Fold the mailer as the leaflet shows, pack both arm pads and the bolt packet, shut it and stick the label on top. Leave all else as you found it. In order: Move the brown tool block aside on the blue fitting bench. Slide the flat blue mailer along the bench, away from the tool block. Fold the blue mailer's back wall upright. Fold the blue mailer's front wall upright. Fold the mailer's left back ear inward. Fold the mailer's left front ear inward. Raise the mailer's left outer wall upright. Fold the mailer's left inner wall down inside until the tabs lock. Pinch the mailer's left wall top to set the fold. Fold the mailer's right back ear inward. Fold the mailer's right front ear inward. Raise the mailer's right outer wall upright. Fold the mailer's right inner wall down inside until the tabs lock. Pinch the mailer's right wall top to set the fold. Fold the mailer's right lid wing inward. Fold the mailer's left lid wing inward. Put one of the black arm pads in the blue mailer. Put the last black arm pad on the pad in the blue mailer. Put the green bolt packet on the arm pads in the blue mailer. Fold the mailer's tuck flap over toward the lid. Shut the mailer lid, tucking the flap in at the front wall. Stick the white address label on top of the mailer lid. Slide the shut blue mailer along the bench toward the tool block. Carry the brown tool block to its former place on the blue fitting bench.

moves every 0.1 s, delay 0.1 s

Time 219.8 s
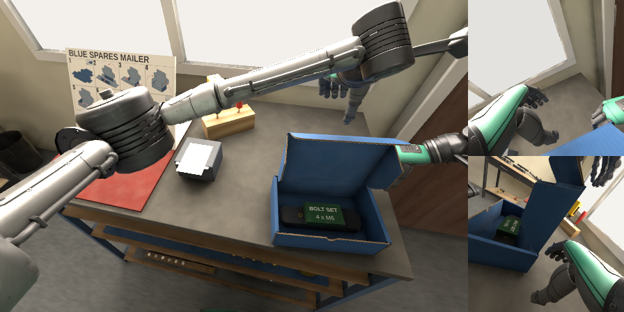C549 R595622335471596495410475536083t515498624i521596626m504596625r487596622l473594607e612571252 L560569344522597513492515401062t515492624i521415626m504414625r487414622l474416611e466549303 E508541

R470509507503488501500 L498503481493500501500
R468508506503489501500 L498503477493500501500
R467506504503490501500 L498505474493500501500
R466505502502492501500 L497507472493500501500e499505499
R467505500501493501500 L497509472494500501500e498505499
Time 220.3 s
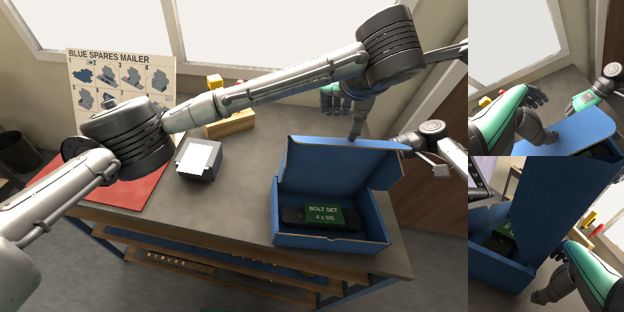C549 R579626338470595494406472517083t515498624i521596626m504596625r487596622l473594607e604574260 L559572333521598501492502400062t515492624i521415626m504414625r487414622l474416611e465552303 E508541

R473503497501495501500 L497511474496500501500
R479501494 L498512475497500500500
R486500491 L498512478
R491500491 L498513480500501500500t500502500
R495500494 L499514482
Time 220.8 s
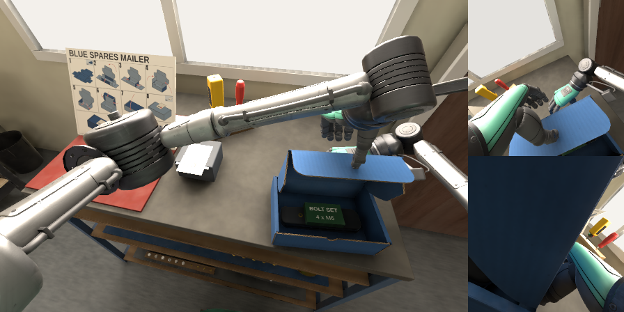C549 R567627336470595493405471511083t515498624i521596626m504596625r487596622l473594607e602577259 L558577320521598495492497400061t515491624i521415626m504414625r487414622l474416611e465557302 E508541

L499515483501500500500
L499516484502500500500t500502500
L498518485502500500500
L498519487503500500500
L499520489503500500500
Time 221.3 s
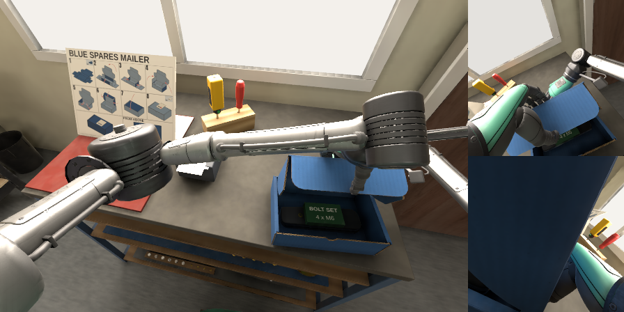C549 R566627335470595493405471511083t515498624i520595626m504596625r487596622l473594607e603578257 L557586312521598498491500400064t515493624i521415626m504414625r487414622l474416611e463562300 E508541

Ri501501499 L499520491504500500500e497506498
L499520494504500500500t499498501e497505498
L499519495504500500500l499495499e497506498
Ri501501500 L500519496504500500500t500491500i499503500m500501500l499501499e498507498
L500520498504500500500t500489500m500502500l499502499e498507498
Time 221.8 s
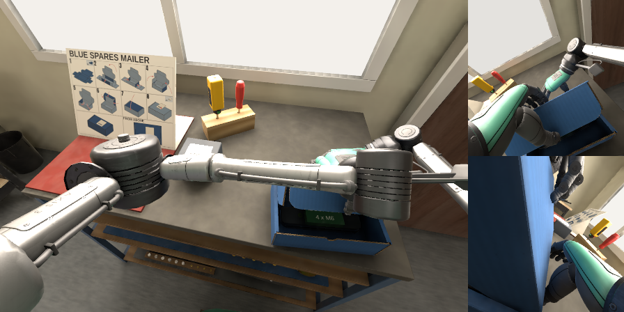C549 R566628335470595493405471511083t515498624i521596625m504596625r487596622l473594607e603578258 L557595308521598505491507401067t515496625i521415626m504413625r487413622l473414610e462565299 E508541

L500520499505500499500e498506497
L499520498506499499500t500492500i500503500m500503500
Ri502501500 L499519496508500499500r500502500
L499520493510500499500e500512494
L499519492510500499500m500502500e502513493
